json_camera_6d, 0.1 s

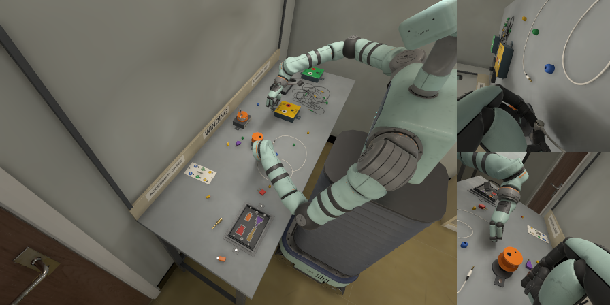R 209 -207 1161, 0 81 59, -78 37 -50, 0, tips 18 37 68, 15 40 104, 5 36 63. L 141 7 1133, -32 41 86, -56 65 -51, 2, tips 15 -27 90, 16 -46 92, 5 -38 53. Base. Camera 906, -3 -64 -77
{"right": {"position": [0.209, -0.207, 1.161], "rotation": [0.624, 0.464, -0.629, -0.781, 0.369, -0.503], "gripper": 0.000, "thumb": [0.018, 0.037, 0.068], "index": [0.015, 0.040, 0.104], "middle": [0.005, 0.036, 0.063]}, "left": {"position": [0.141, 0.007, 1.133], "rotation": [0.766, 0.642, -0.021, -0.559, 0.650, -0.515], "gripper": 0.002, "thumb": [0.015, -0.027, 0.090], "index": [0.016, -0.046, 0.092], "middle": [0.005, -0.038, 0.053]}, "base": [0.000, 0.000, 0.000]}

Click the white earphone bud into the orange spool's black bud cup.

{"right": {"position": [0.209, -0.207, 1.161], "rotation": [0.624, 0.464, -0.629, -0.781, 0.369, -0.503], "gripper": 0.000, "thumb": [0.018, 0.038, 0.068], "index": [0.015, 0.039, 0.105], "middle": [0.005, 0.036, 0.063]}, "left": {"position": [0.140, 0.007, 1.132], "rotation": [0.766, 0.642, -0.021, -0.559, 0.650, -0.515], "gripper": 0.000, "thumb": [0.015, -0.031, 0.088], "index": [0.017, -0.042, 0.090], "middle": [0.005, -0.038, 0.053]}, "base": [0.000, 0.000, 0.000]}
